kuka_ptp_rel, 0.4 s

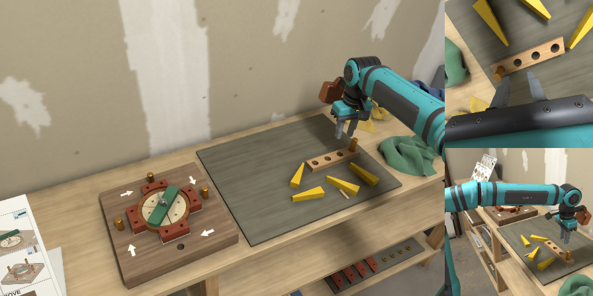R joints -5 -3 101 1 82 -4, 627 51 977, 0 1 -100, -16 99 1, 33. Camera -212 538 1710, 74 -8 -67, -11 -99 -1

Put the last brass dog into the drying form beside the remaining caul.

PTP_REL {A1 3.09, A2 0.35, A3 -0.14, A4 0.02, A5 -0.21, A6 -3.09}
